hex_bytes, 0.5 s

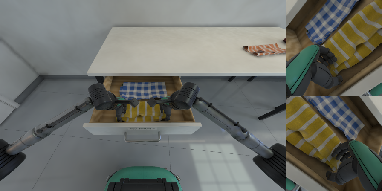R 110 440 220, 5 96 -27, -13 27 95, 42, tips 15 18 124, 21 76 125, 4 75 125, -13 76 121, -28 78 109. L -109 445 218, -3 96 -28, -12 -28 -95, 42, tips 15 -18 124, 21 -75 125, 4 -75 125, -12 -76 121, -27 -78 109. Base. Head 0 35. Camera 1152, 0 79 62, 100 0 0

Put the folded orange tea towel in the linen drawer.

7FB7BC6D57E17FE8048E78008008008008008008008008008008008008008008007FD8446D981E7FC7FF8F7800800800800800800800800800800800800800800800800800800800800
